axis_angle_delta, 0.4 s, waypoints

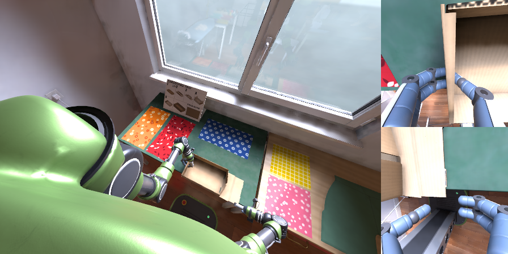R 272 -235 17, 11 40 -91, 5 -92 -40, 46, tips 0 -32 129, 12 31 131, -12 31 131. L 365 201 28, -21 2 -98, -15 -99 1, 4, tips 0 19 147, 12 -4 141, -12 0 139. Base. Camera 96 32 1010, 50 25 -83, 45 -89 0

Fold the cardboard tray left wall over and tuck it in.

right position: -0.2 0.6 -2.5; rotation: -0.29 0.91 0.30 0.1; gripper: 4.6; thumb: 0.0 0.1 0.1; index: 0.0 0.0 0.0; middle: 0.0 0.0 0.0
left position: -0.2 0.0 -0.1; rotation: 0.06 0.05 -1.00 2.6; gripper: 0.0; thumb: 0.0 -1.6 -0.5; index: 0.0 0.9 -0.4; middle: 0.0 1.2 -0.7
base: 0.0 0.0 0.0
